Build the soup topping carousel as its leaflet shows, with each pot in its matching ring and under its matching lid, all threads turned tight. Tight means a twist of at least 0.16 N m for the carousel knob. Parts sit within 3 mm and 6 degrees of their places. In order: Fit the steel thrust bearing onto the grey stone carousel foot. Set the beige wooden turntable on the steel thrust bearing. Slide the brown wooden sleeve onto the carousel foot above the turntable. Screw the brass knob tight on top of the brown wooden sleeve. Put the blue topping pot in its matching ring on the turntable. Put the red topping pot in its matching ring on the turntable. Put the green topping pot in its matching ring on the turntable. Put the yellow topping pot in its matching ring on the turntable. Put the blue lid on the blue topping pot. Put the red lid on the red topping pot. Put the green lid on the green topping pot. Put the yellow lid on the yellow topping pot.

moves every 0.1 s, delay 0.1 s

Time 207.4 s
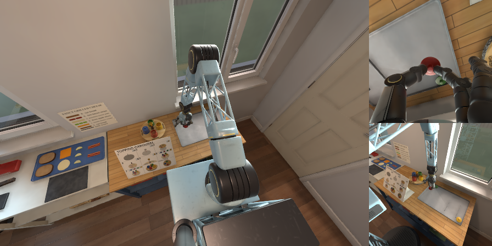C556 R497756422500600500400500507013t500480676i530598675m500516678r470598675e519578390

R445492486500488500500
R445492487500489500500
R445492488500489500500e463497486
R445492488500489500500
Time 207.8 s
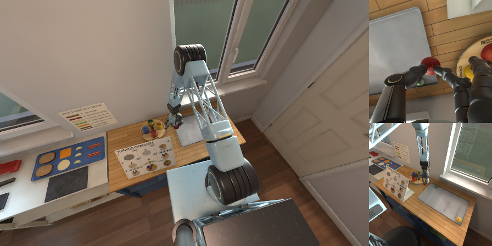C556 R475753416500600500400500491013t500480676i530598675m500516678r470598675e504576385

R445492488500490501500
R445492490500490501500
R445492489500491500500
R444492489500491500500
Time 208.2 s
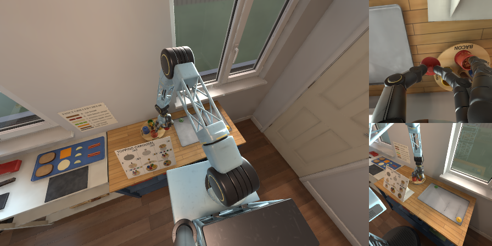C556 R453750412499600500403499476013t500480676i530598675m500516678r470598675e491575380

R444492488500491500500
R447495490500492501500
R451499491500493501500
R463507493500494500500
